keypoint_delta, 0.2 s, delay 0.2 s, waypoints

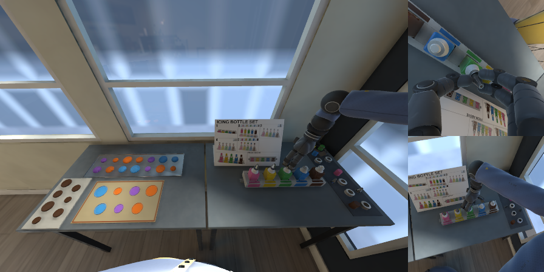R 450 598 434, -22 96 -17, -77 -28 -57, 10, tips 0 -18 159, 15 14 159, -15 14 160. Base. Camera 1526, 0 66 75, 100 1 0

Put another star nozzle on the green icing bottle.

R500508498496499498503502503t500502499i500499500m500499500 B501500500
